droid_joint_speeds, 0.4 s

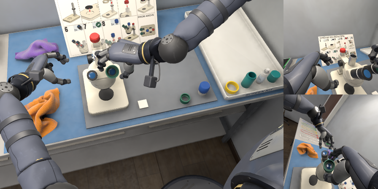R joints 90 20 -114 106 16 -49 94, 549 67 1073, 30 19 -94, 79 51 35, 50, tips 15 14 124, 24 79 125, 6 79 125, -10 41 63, -21 38 57. L joints 45 27 -29 56 95 -59 -26, 669 172 1035, -10 -65 -75, -89 40 -24, 56, tips 15 -11 124, 24 -82 126, 6 -83 126, -10 -40 66, -21 -39 60. Torso joints 853. Base. Camera 158 287 1671, 39 -34 -86, -63 -78 2

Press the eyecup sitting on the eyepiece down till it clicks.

[0.14, -0.19, -0.06, 0.07, 0.14, -0.37, -0.12, 0.48, 0.000, 0.000, 0.000, 0.000, 0.000, 0.000, 0.000, 0.000, 0.000, -0.001, -0.003, 0.004, -0.001, 0.001, 0.003, 0.00, 0.00, 0.00, 0.00, 0.00, 0.00, 0.01, 0.41, 0.000, 0.000, 0.000, 0.000, 0.000, 0.000, 0.000, 0.000, 0.000, 0.000, 0.000, 0.000, 0.000, 0.000, 0.000, -0.004, 0.000, 0.000, 0.000]
